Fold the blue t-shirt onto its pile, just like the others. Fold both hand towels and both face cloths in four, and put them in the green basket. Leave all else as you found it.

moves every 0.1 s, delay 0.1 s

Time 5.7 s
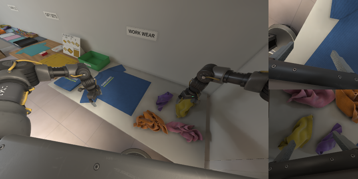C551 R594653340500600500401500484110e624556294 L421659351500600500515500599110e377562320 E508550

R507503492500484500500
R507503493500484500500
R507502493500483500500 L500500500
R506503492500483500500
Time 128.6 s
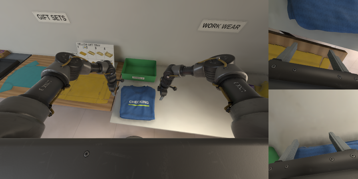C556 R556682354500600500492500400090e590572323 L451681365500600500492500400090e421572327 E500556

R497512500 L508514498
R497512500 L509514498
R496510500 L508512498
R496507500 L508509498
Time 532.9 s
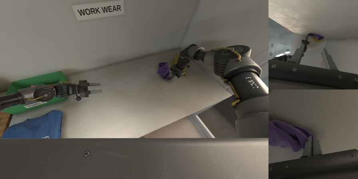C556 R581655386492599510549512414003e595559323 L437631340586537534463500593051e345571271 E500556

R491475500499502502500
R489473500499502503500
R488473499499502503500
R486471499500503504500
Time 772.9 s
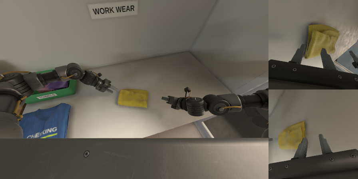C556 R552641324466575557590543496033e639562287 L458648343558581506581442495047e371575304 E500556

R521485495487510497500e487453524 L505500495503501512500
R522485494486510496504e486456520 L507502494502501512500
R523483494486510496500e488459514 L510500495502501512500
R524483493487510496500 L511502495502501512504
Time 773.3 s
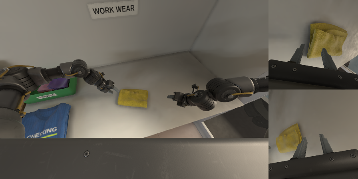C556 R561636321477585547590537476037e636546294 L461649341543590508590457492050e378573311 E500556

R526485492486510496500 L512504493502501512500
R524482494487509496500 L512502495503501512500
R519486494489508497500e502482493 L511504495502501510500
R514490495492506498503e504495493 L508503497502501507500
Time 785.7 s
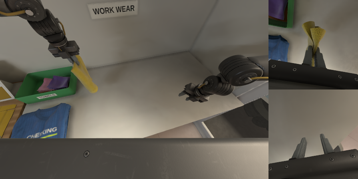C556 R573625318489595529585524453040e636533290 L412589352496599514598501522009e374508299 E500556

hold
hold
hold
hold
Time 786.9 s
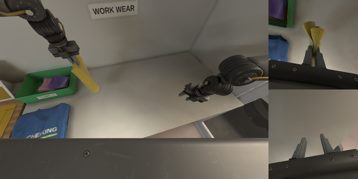C556 R573625318489595529585524453040e636533290 L412589352496599514598501522009e374508299 E500556

hold
hold
L495497503
L490493506
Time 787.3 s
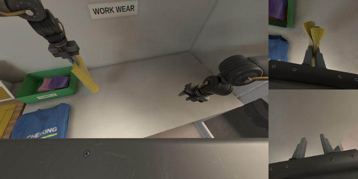C556 R573625318489595529585524453040e636533290 L412589352496599514598501522009e374508299 E500556

L483490510
L478488512
L475487513
L475488513501500501500
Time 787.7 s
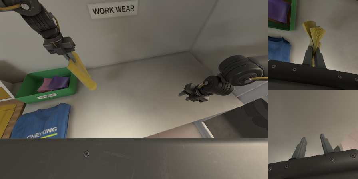C556 R573625318489595529585524453040e636533290 L404584357497599513598500522009e373507297 E500556

L476489512e500495496
L475490512e500495496
L474491512501499501500e500497498
L474493511e500499499
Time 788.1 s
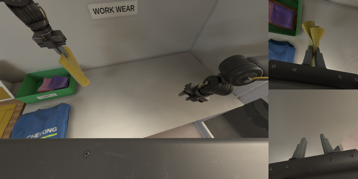C556 R573625318489595529585524453040e636533290 L394580362497599514598500522009e372506296 E500556

L474496510501500501500
L473497511501500502500
L473497511
L473497511501500503500
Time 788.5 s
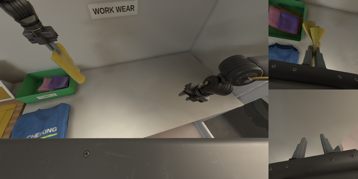C556 R573625318489595529585524453040e636533290 L383578367496599516598501522009e373506296 E500556

L471497512
L471498512501500503500
L470498510
L470498508501499503500
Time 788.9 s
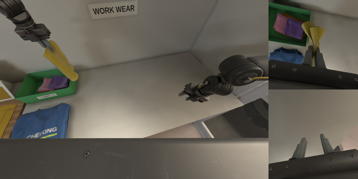C556 R573625318489595529585524453040e636533290 L371577371493598517598503521009e374508299 E500556

L471498506502499503500
L471498504
L472499500501500502500
L472500497501500503500
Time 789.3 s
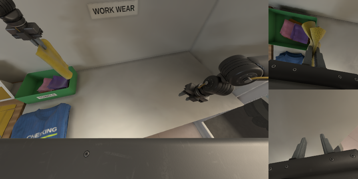C556 R573625318489595529585524453040e636533290 L358577374491598518597505522009e375509300 E500556

L473500494501500504500
L473500494500500505500
L471500493500500506500
L471501493500500505500
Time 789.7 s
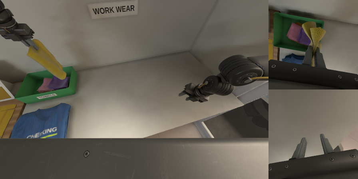C556 R573625318489595529585524453040e636533290 L347577372486597519597510522009e372511299 E500556

L471501493500500505500
L471501492500500505500
L470501492501500505500e491508497
L471502493501500505500e491510498
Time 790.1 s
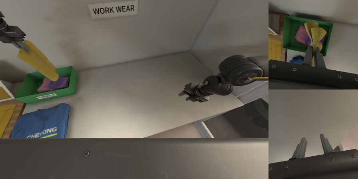C556 R573625318489595529585524453040e636533290 L335578368480596519596516521009e369513297 E500556

L471503492500500506500e493509499
L471502493500500506500e494508499
L472503493500500506500e494509500
L473504493499500507500e495510500
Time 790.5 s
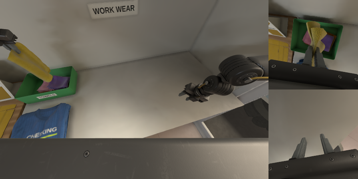C556 R573625318489595529585524453040e636533290 L322579365473594520595522521009e366517296 E500556

L473506492499500507500e494511500
L473508493499500507500
L472509493499500508500
L474510494499500508500
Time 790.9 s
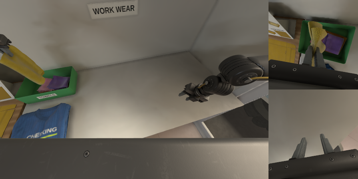C556 R573625318489595529585524453040e636533290 L311582363465592518593531521009e364521296 E500556

L479508494499500506500e495511500
L484506496499500504500e497511499
L491503498e499507500
L497500499500500502500
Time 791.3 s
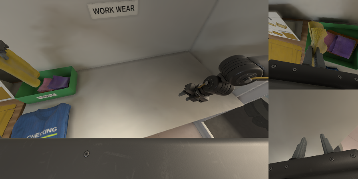C556 R573625318489595529585524453040e636533290 L303585360459589517590538520009e363525296 E500556

L501499500
hold
hold
hold
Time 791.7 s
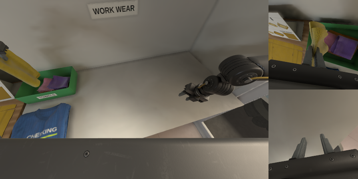C556 R573625318489595529585524453040e636533290 L303585360458589517590539520009e362525296 E500556

hold
hold
hold
hold
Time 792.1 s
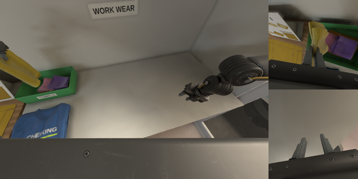C556 R573625318489595529585524453040e636533290 L303585360458589517590539520009e362525296 E500556

hold
hold
hold
hold
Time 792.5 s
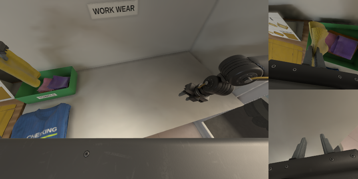C556 R573625318489595529585524453040e636533290 L303585360458589517590539520009e362525296 E500556

hold
hold
hold
hold
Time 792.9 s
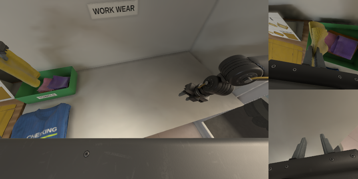C556 R573625318489595529585524453040e636533290 L303585360458589517590539520009e362525296 E500556

hold
hold
hold
hold
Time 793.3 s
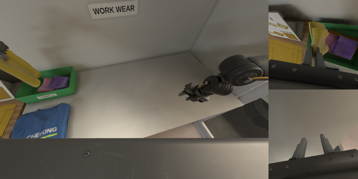C556 R573625318489595529585524453040e636533290 L303585360458589517590539520009e362525296 E500556

hold
hold
hold
hold
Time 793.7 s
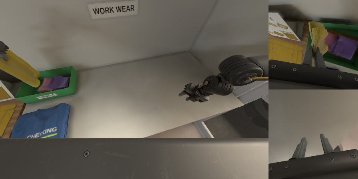C556 R573625318489595529585524453040e636533290 L303585360458589517590539520009e362525296 E500556

hold
hold
hold
hold
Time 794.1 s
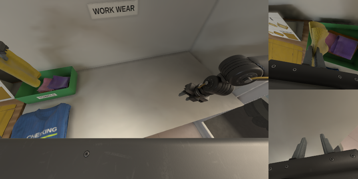C556 R573625318489595529585524453040e636533290 L303585360458589517590539520009e362525296 E500556

hold
hold
hold
hold
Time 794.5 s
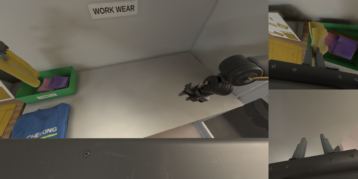C556 R573625318489595529585524453040e636533290 L303585360458589517590539520009e362525296 E500556

hold
hold
hold
hold
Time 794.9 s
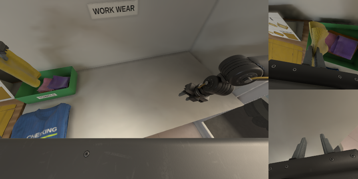C556 R573625318489595529585524453040e636533290 L303585360458589517590539520009e362525296 E500556

hold
hold
hold
hold
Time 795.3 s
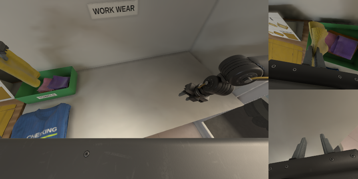C556 R573625318489595529585524453040e636533290 L303585360458589517590539520009e362525296 E500556

hold
hold
hold
hold
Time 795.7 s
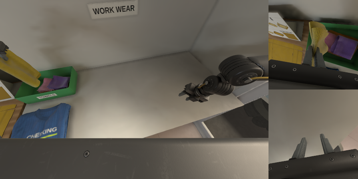C556 R573625318489595529585524453040e636533290 L303585360458589517590539520009e362525296 E500556

hold
hold
hold
hold
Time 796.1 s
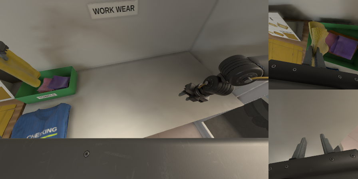C556 R573625318489595529585524453040e636533290 L303585360458589517590539520009e362525296 E500556

hold
hold
hold
hold
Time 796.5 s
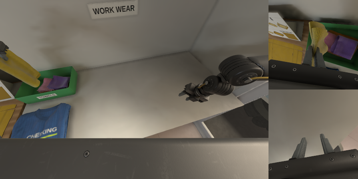C556 R573625318489595529585524453040e636533290 L303585360458589517590539520009e362525296 E500556

hold
hold
hold
hold
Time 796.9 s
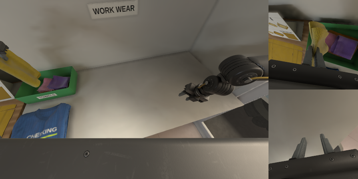C556 R573625318489595529585524453040e636533290 L303585360458589517590539520009e362525296 E500556

hold
hold
hold
hold
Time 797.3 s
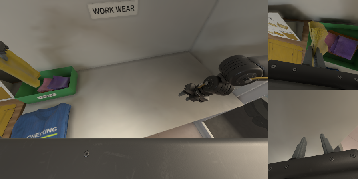C556 R573625318489595529585524453040e636533290 L303585360458589517590539520009e362525296 E500556

hold
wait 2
L497502499499500502500
L494505499499500504500
L490508499498500507500
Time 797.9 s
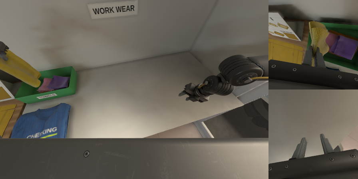C556 R573625318489595529585524453040e636533290 L302587360456588517589541520009e362526296 E500556

L487510498497500509500
L486512497497500510500e495514501
L486512497497500510500e495515501
L485512497497500510500e496515500
